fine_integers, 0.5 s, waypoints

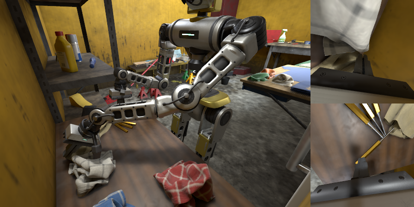R 381 -236 847, 16 0 -99, 99 2 16, 0. L 665 -2 858, 66 -25 -71, 75 10 66, 3. Base. Camera 590 516 1269, -46 -76 -46, -85 52 -2
38120,-23588,84687,21130,21630,1738,0,66495,-246,85791,16865,17013,4039,307,0,0,0

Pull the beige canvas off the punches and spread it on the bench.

37746,-23783,83191,21280,21692,1467,0,67337,1495,86488,16761,17130,4249,58,7,7,4
